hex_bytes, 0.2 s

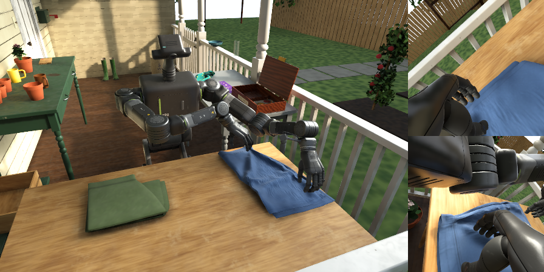R 179 691 1114, 2 100 4, 97 -1 -24, 63, tips 15 8 125, 21 86 125, 4 86 125, -12 87 121, -28 89 109. L 397 690 817, -6 100 -3, -14 2 99, 44, tips 15 -18 124, 21 -77 125, 4 -77 125, -13 -77 122, -28 -80 109. Base. Camera 756, 0 50 87, 100 0 0

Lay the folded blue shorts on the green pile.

6E683D7AA80582B93B4D07FF7EA8007FF81A8018008187FE7FF81B8018018147F17E58A97BC81582A7EE7C57FF81C8008007E68008007DE8018007E78007FF7D2800800800800
